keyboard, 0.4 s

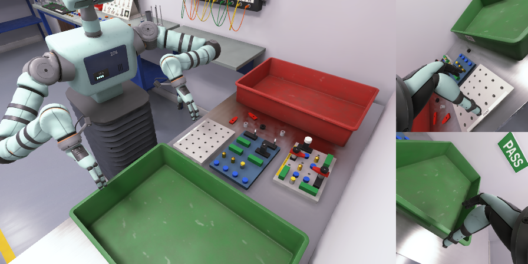R -334 590 461, 0 100 0, 69 0 -73, 81, tips 13 -10 103, 18 89 104, 3 90 105. L -64 615 802, -1 100 0, -69 0 72, 81, tips 13 10 103, 20 -89 104, 5 -90 105. Base. Camera 783, -2 67 74, 100 3 0

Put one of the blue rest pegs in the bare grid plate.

B 29 18 -8.3
